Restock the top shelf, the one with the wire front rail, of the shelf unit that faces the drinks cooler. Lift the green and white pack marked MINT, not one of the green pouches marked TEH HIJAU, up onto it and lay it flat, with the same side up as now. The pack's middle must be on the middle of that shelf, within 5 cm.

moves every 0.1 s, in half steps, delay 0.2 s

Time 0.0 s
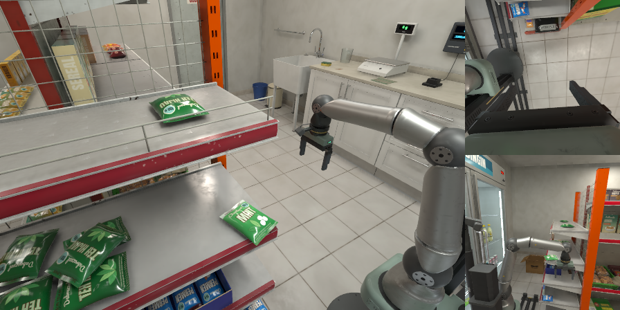C533 R577637445500600500452500588110e628577370

hold
R492500492502504504500
R478498479501512508500
R464496463501520513500
R452498455501524517500
R447496449502528521500
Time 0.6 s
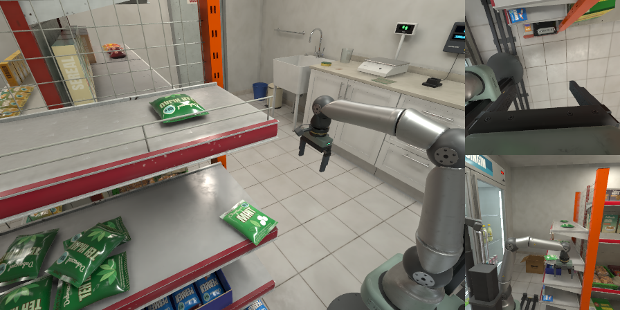C533 R573637441495600501460497592110e629576367

R446496449502530521500
R445496448502530521500
R443496448503530523500
R445494448503530523500
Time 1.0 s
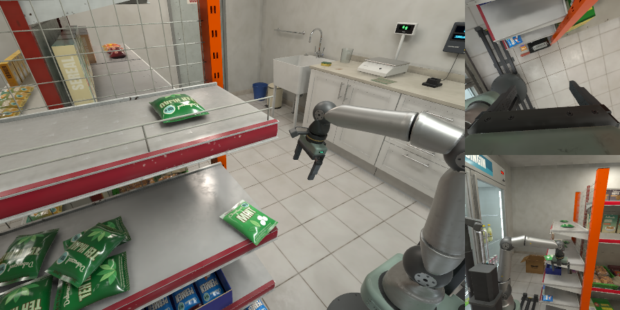C533 R561636430480598506482490598110e635575361

R445494448502530521500
R445496448502530521500
R445494448503532523500
R445494448503532523500
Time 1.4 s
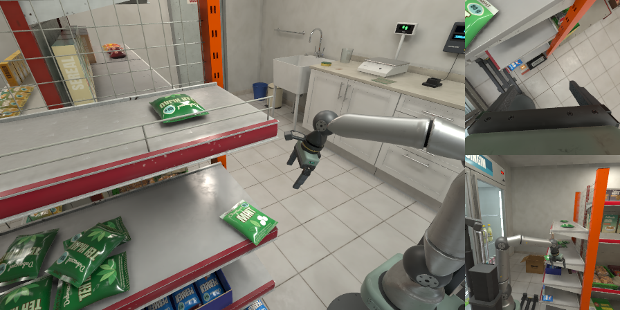C533 R549635418467593515507487599110e640574356

R447494447502530521500
R444496446502530521500
R441498445502530521500
R440500441502530521500
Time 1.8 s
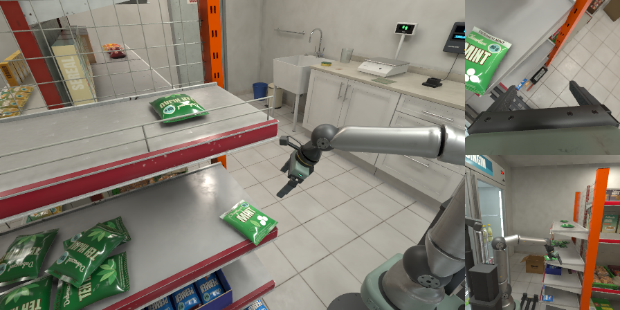C533 R537634407457586526532488594110e643574353

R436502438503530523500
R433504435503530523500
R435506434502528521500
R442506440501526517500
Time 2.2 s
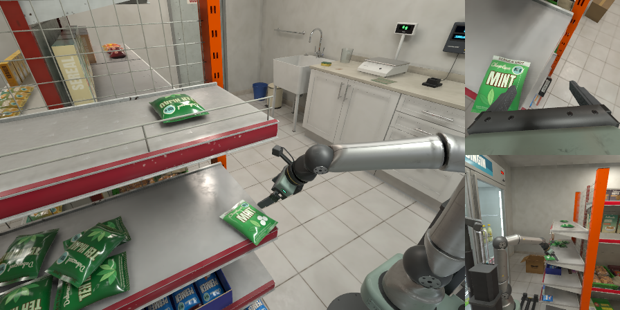C533 R523634393451578539554492584110e639575353

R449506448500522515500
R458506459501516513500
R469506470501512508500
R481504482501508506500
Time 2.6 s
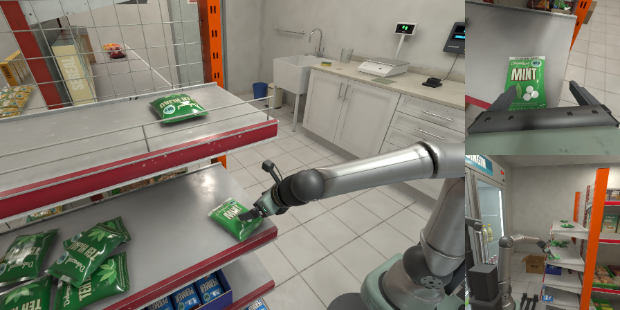C533 R510636381450572548568499573110e629575355

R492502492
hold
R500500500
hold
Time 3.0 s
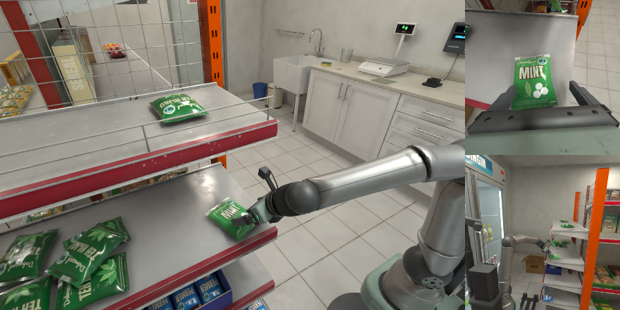C533 R509636379449571550570500571110e627576355

R490496502500498500500
R474494505
R460494508499496498500
R456498508
R462502508500496500500
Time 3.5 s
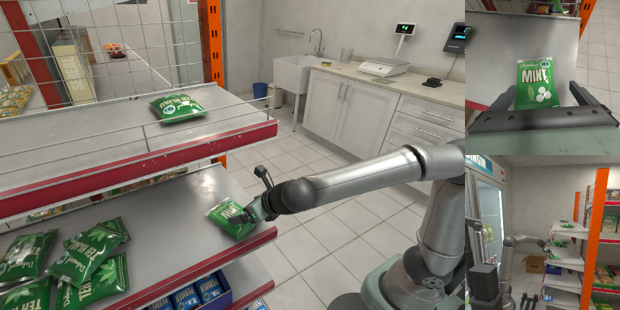C533 R504635380449571549569500573110e622577357

R469506505
R480504504
hold
hold
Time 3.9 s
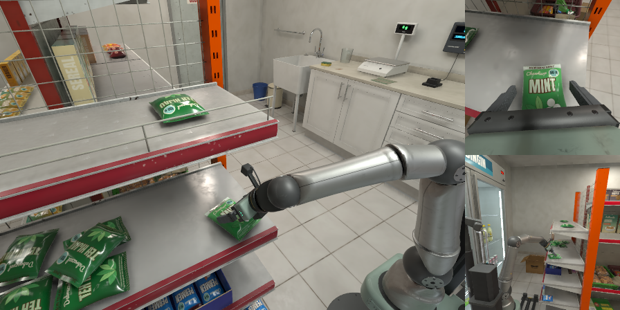C533 R497636381448571548567499574110e616578359

hold
hold
R501510502e501500508
R502522504501500502500
R502528504501502502500
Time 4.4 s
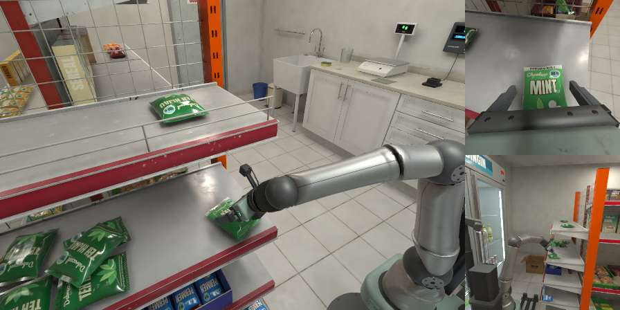C533 R497637381448571548567500574110e616578359

R500528500
R500526500
R500522500
R499514498
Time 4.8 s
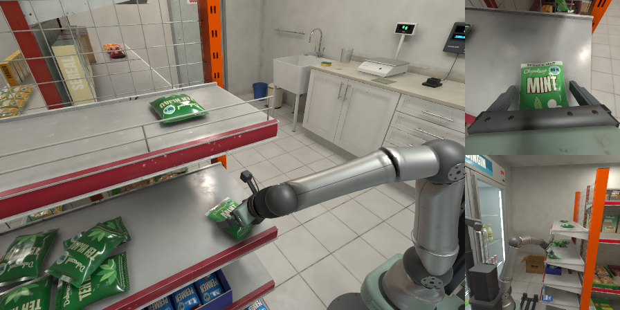C533 R497643382448570548568500573110e615579360

R500508500
hold
hold
R500500500500500500460
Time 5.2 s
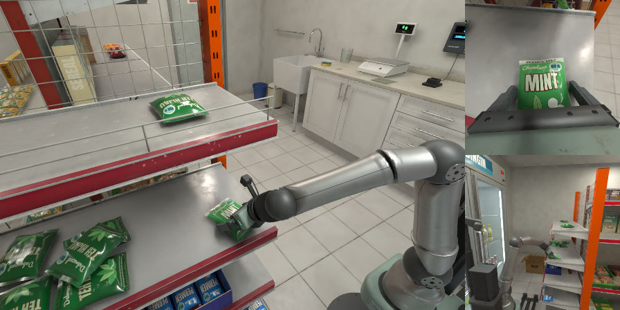C533 R497645382448570548568500573110e614579360

R500500500500500500460
R500500500500500500463
hold
hold
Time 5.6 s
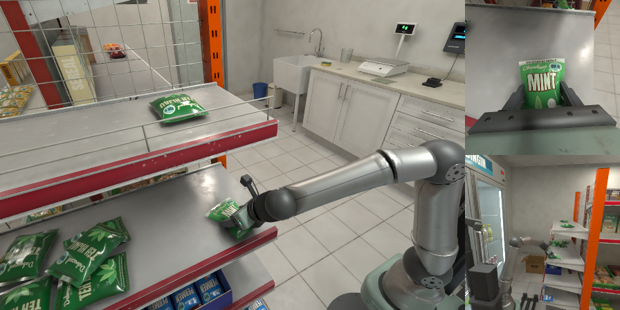C533 R497645382448570548568500573057e614579360

hold
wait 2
R500486500
R500470500499500498500
R500460500
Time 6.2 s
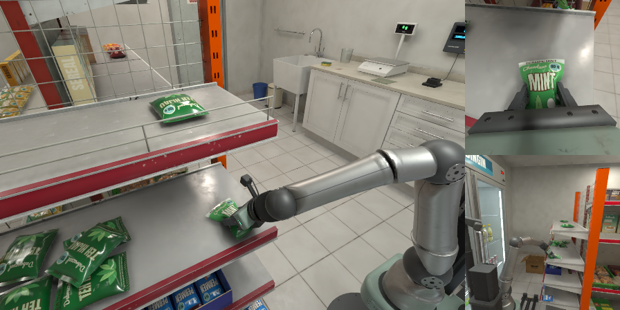C533 R497644382448570548568500573056e615579360

R500462500
R499474498
hold
hold
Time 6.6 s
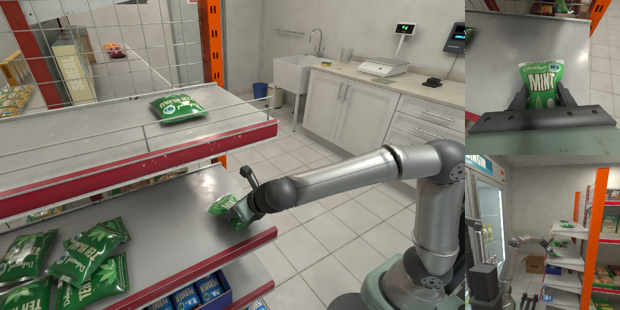C533 R497637382448571548568500573056e616578359

R500500500
R502500499
R508498483500494500500
R519492463500486500500
R531488441501478502500
R540488426498472501500
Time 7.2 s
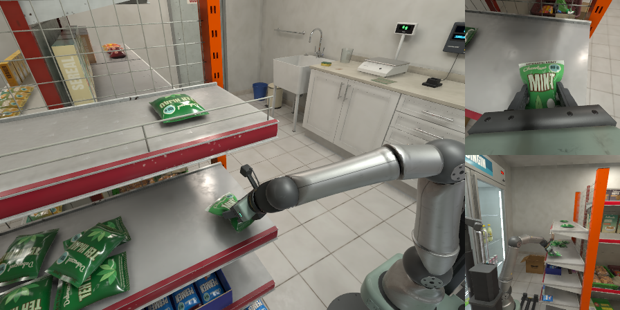C533 R498636379447571546566500576056e619577358

R546486415500470500500
R547484412500468500500
R547478412500466500500
R546466419500466500500
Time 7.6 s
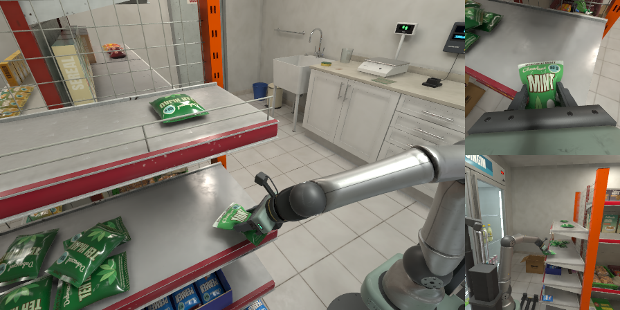C533 R507633363438570534548500588056e634575352

R540448426500468500500
R530430439498470501500
R519420459497472499500
R510418478499478498500
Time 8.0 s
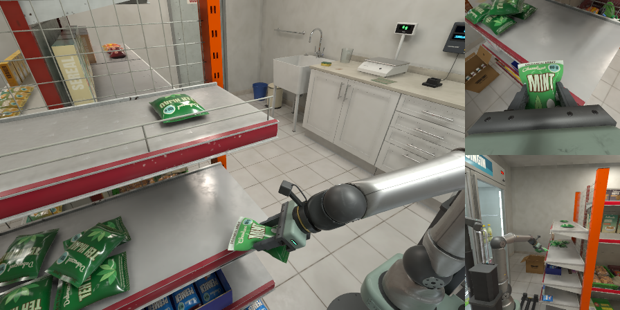C533 R516624346431570518525500597056e647575348

R504424489500484500500
R500436496500488500500
R500450500500492500500
R500462500500494500500
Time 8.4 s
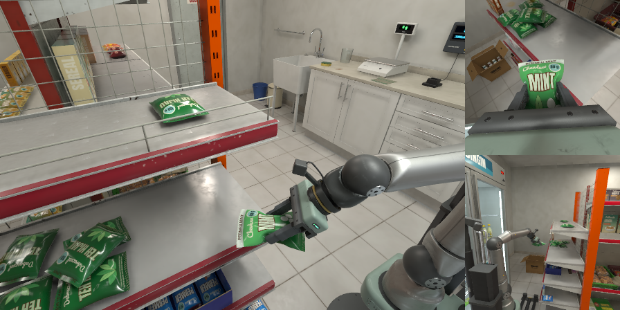C533 R518607341429570507510501599056e649575349

R500478500
hold
R499498498
R500498500
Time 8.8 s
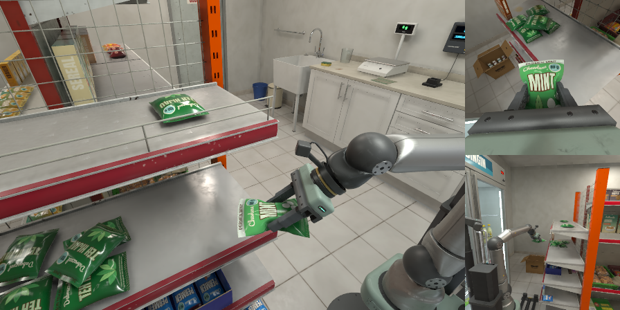C533 R518600341429571504506501600056e648575350

hold
R500498500
R500492500e501492493
R500482500e501480493
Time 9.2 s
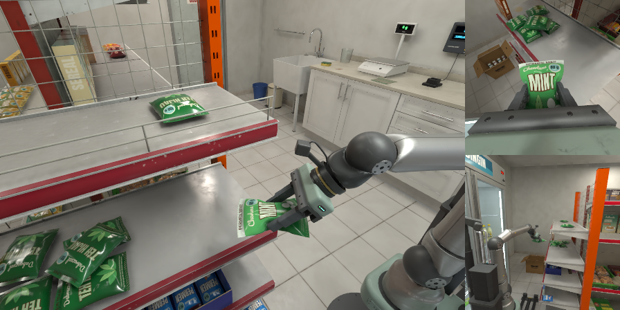C533 R518600341429570504506501600056e648575350

R501472502e501470497
R500464500e500464500
R500456500e500460500
R500450500e498458501
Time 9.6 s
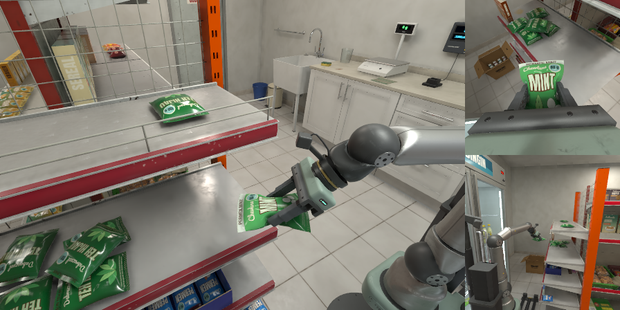C533 R518593341429570504506501600056e648569349

R500450500e498458501
R500456500e500458500
R500456500e500458500
R500456500e500458500
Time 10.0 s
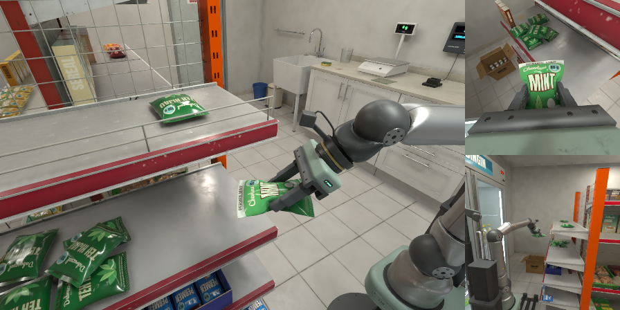C533 R518583341429571504506501600056e648560349

R500460500e500458500
R500462500e500458500
R500458500e500458500
R500456500e500458500
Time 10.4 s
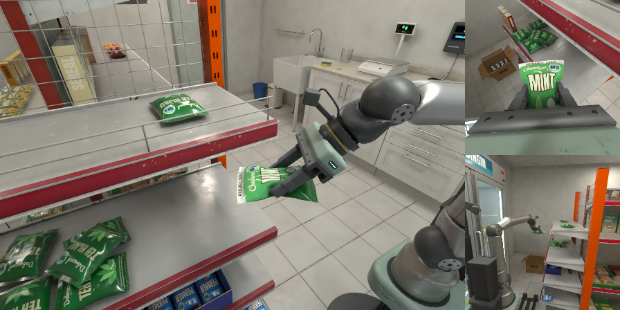C533 R518574341429571504506501600056e648550349

R500458500e500458500
R500458500e500458500
R500460500e500458500
R500458500e500458500
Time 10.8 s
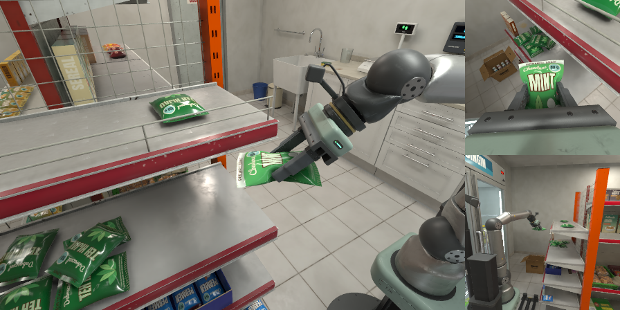C533 R518565341429571504506501600056e648541349

R500458500e500458500
R502458499e500458500
R500458500e500458500
R500456500e500458500
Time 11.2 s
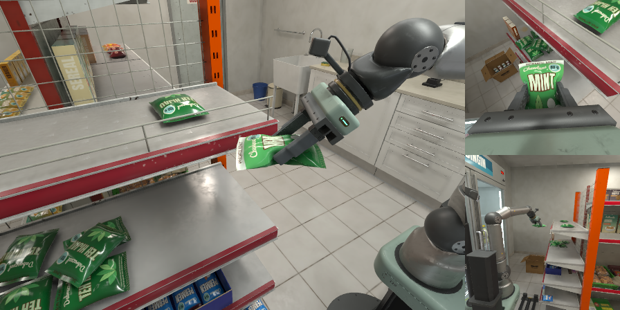C533 R518555341429571504506501600056e648532349

R500458500e500458500
R500460500e502458499
R500460500e500458500
R500458500e500458500
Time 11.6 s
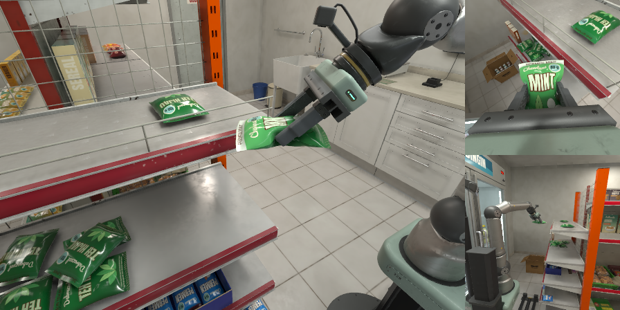C533 R518546341429570504506501600056e648523349

R500458500e500458500
R500464500e502458499
R500472500e504460498
R500480500e502474499
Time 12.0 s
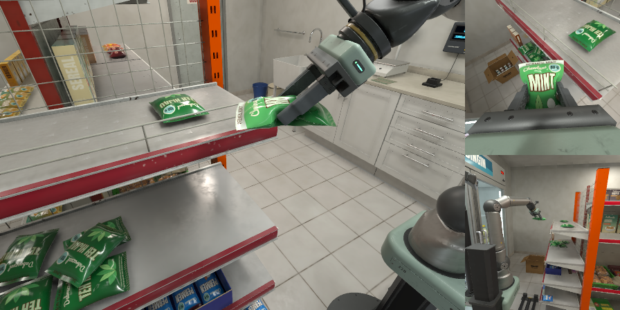C533 R518538341429570504506501600056e648513349

R500490500e501488502
hold
hold
hold
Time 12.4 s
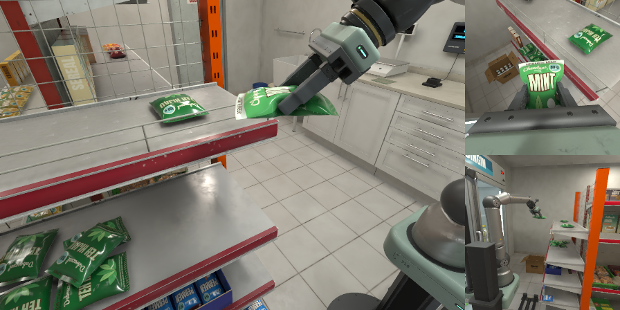C533 R518535341429570504506501600056e648510349

B503500500
B512500500
B525500500
B538500500
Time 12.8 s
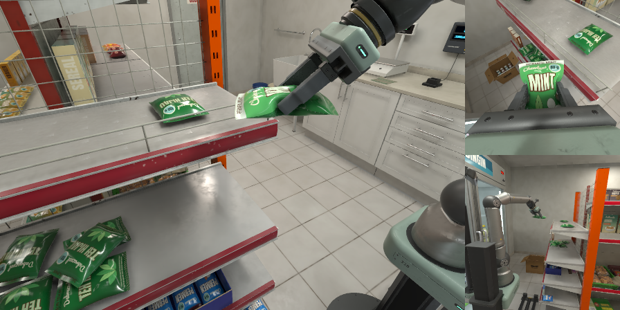C533 R517535340429570504506501600056e646510348

R497500499 B549500500
B557500501
B561500501
B561500500
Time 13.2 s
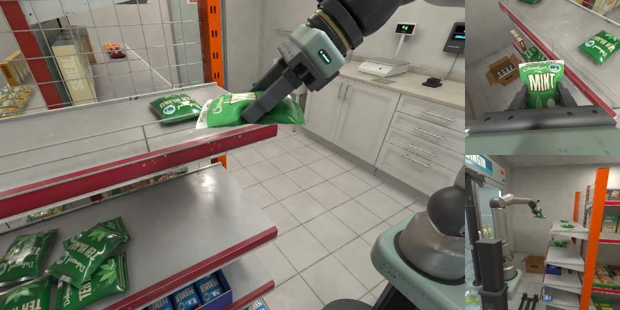C533 R496535328429570504506501600056e629510339

B557500500
B550500500
B541500500
B529500500
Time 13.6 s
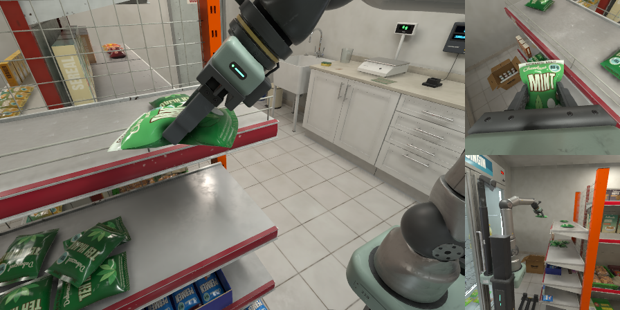C533 R476535318429571504506501600056e607510327

B515500500
hold
hold
hold
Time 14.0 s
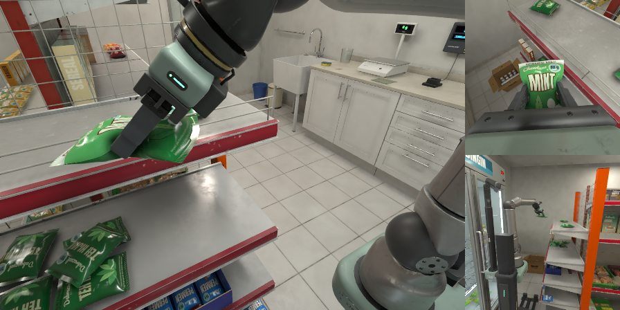C533 R469535314429571504506501600056e599510323

hold
hold
hold
hold
R482500514
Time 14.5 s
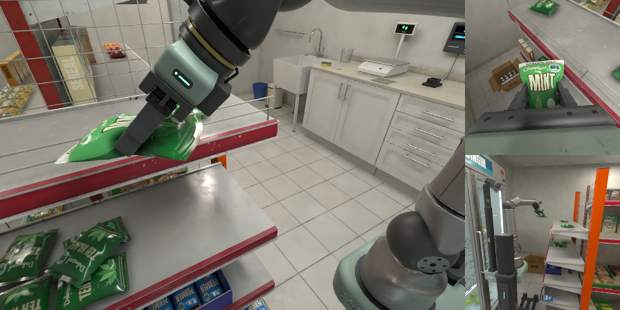C533 R470535314429570504506501600056e600510323

R463502531
R444504546
R432502555
R426502562
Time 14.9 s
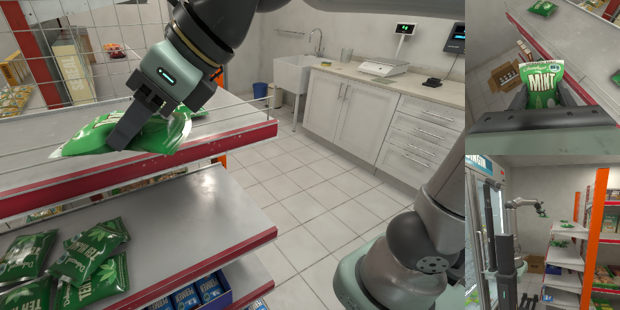C533 R462535320429571504506501600056e593509325

R423504564
R423504564
R423504564
R424502565
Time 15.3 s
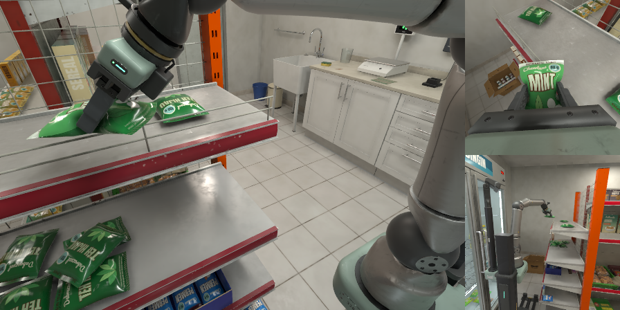C533 R446536334430571504506501600056e576511329

R423502564
R423504564
R423504564
R425506563
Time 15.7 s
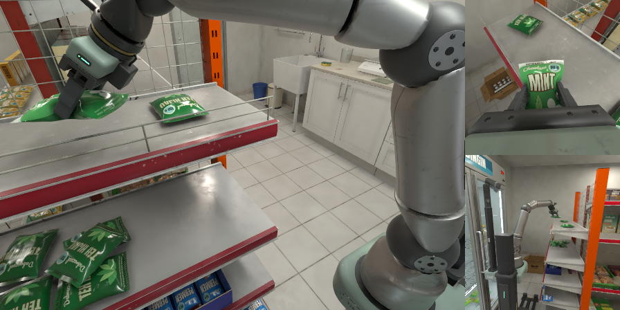C533 R429537348430571504506501600056e558517336

R425514563
R430530556
R440546548
R459556535503500501500
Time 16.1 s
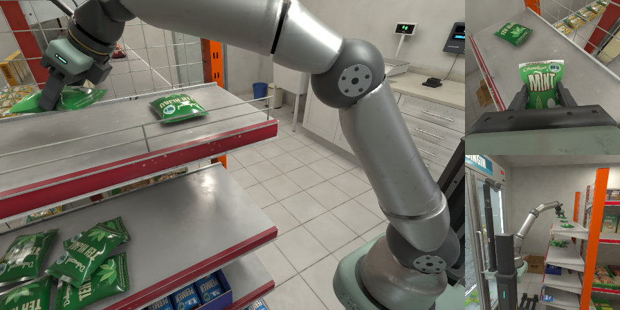C533 R413541362430571504506501600056e538529343

R473560523
R486554513
R491546508
R494536507
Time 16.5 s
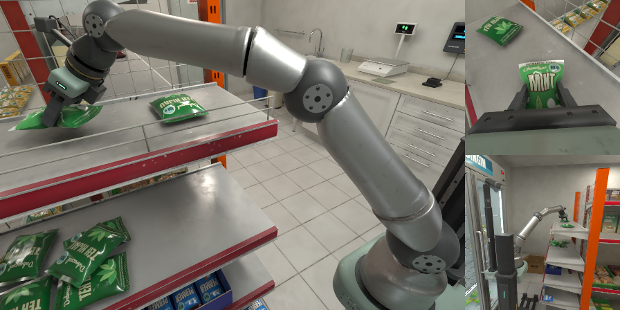C533 R406554367430571505506500600056e533533346

R497526503
R498514501
hold
R500500500
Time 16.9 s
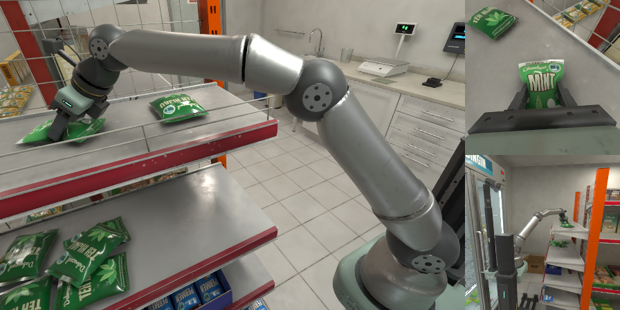C533 R405559368429571505506500600056e533533347

hold
R500500500500500500540
R500500500500500500540
R500500500500500500539
hold
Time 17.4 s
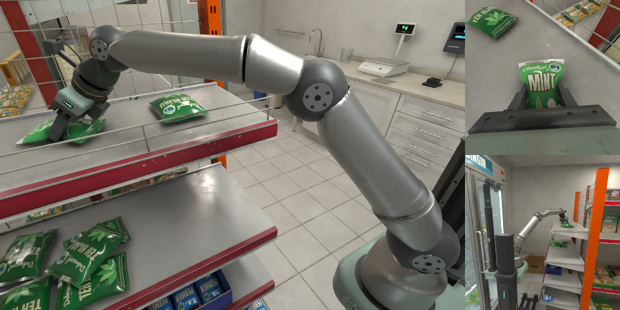C533 R405560368429571505506500600086e533533347

hold
hold
R500498500
R504480500
R511460500
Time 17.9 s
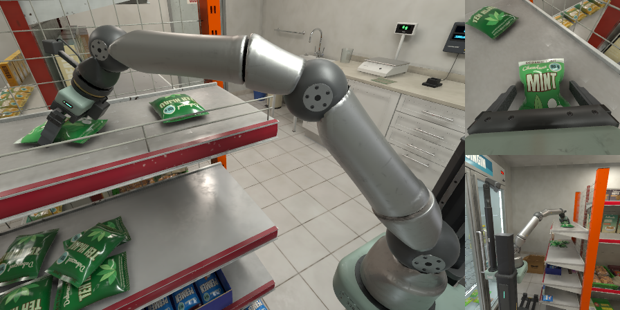C533 R405559368429571505506500600110e533533347

R522438499
R532426499
R540426498497500499500
R547432497
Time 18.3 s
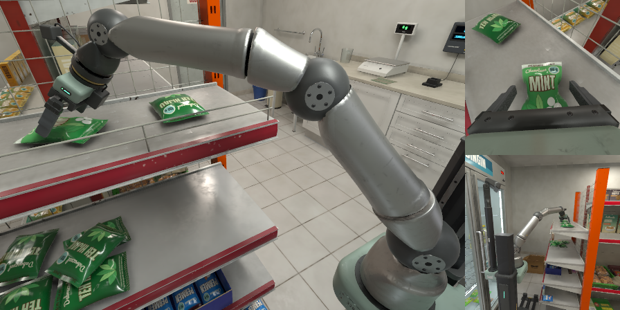C533 R408549368429571505506500600110e535531346

R544446496500500500500
R540454496
R532466497
R524476501
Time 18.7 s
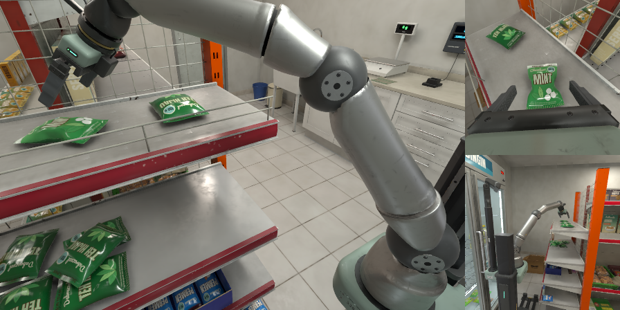C533 R419534367429570504506500600110e542526345

R513486501
R504496500
hold
hold
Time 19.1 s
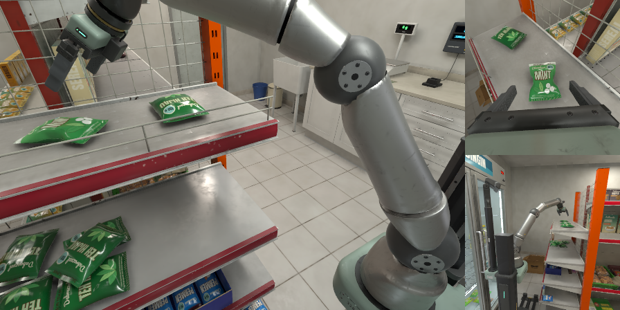C533 R422531367429571504506500600110e544525345

hold
hold
hold
hold
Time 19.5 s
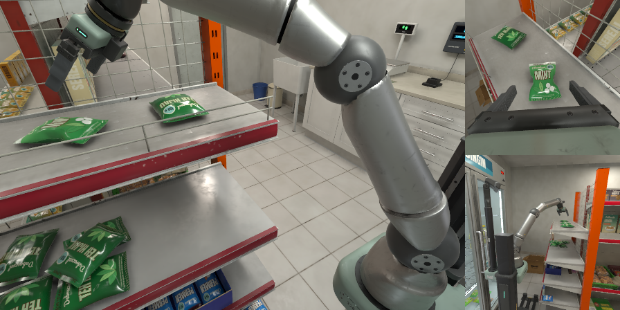C533 R422531367429571504506500600110e544525345

hold
hold
hold
hold
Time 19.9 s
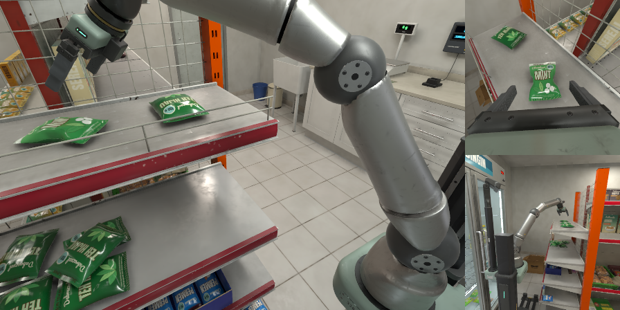C533 R422531367429571504506500600110e544525345

done
